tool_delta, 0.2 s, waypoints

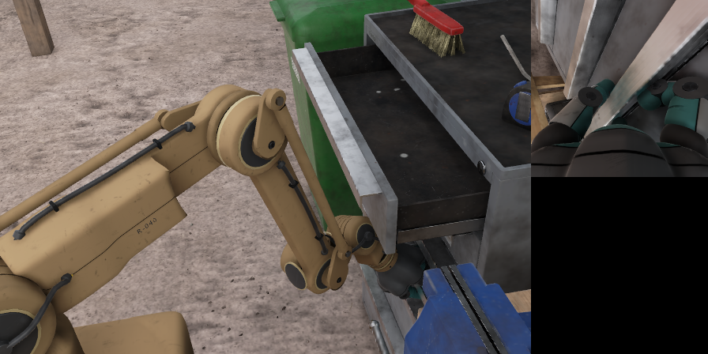R 238 837 797, 66 75 9, 74 -67 10, 38, tips 0 -19 123, 31 18 93, -30 17 92. Camera 912, -5 57 82, 100 9 0

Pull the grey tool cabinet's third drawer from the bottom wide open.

R500490510501500501485t500525483i500500504m500500504
